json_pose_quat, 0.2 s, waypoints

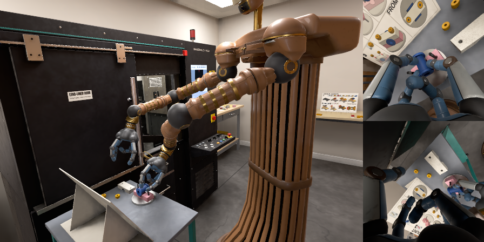R 775 -183 1049, 34 26 -90, -60 80 0, 129, tips 0 -74 179, -26 0 113, 0 75 179, -49 0 179. L 660 -56 918, 61 49 -63, 63 -78 0, 25, tips 0 24 178, 32 0 179, 0 -20 179, 26 0 113. Base. Camera 665 937 1492, -22 -95 -22, -97 23 -5
{"right": {"position": [0.775, -0.183, 1.049], "rotation": [0.208, -0.306, 0.926, 0.069], "gripper": 0.129, "thumb": [0.000, -0.074, 0.179], "index": [-0.026, 0.000, 0.113], "middle": [0.000, 0.075, 0.179], "ring": [-0.049, 0.000, 0.179]}, "left": {"position": [0.660, -0.056, 0.918], "rotation": [0.143, -0.850, -0.301, -0.407], "gripper": 0.025, "thumb": [0.000, 0.024, 0.178], "index": [0.032, 0.000, 0.179], "middle": [0.000, -0.020, 0.179], "ring": [0.026, 0.000, 0.113]}, "base": [0.000, 0.000, 0.000]}

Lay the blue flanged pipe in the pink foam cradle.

{"right": {"position": [0.775, -0.184, 1.049], "ring": [-0.050, 0.000, 0.179]}, "left": {"position": [0.660, -0.056, 0.912], "rotation": [0.143, -0.851, -0.301, -0.407], "gripper": 0.010, "thumb": [0.000, 0.016, 0.174], "middle": [0.000, -0.008, 0.172], "ring": [0.026, 0.000, 0.114]}}
